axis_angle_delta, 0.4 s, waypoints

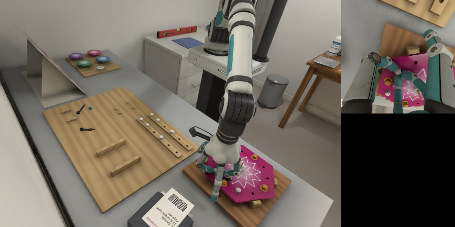R 566 447 851, 0 0 -100, -82 57 0, 16, tips 0 -16 132, 89 -29 145, 9 12 132, -10 13 132, -89 -29 145. Base. Camera 975 635 1378, -56 -57 -60, -75 65 8

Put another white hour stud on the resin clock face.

position: -0.1 -0.6 1.6; rotation: -0.06 0.05 -1.00 0.2; gripper: 2.4; thumb: 0.0 -0.3 0.1; index: 1.9 -0.6 -1.2; middle: 0.3 0.3 0.0; ring: -0.2 0.4 0.0; little: -1.9 -0.6 -1.2
base: 0.0 0.0 0.0
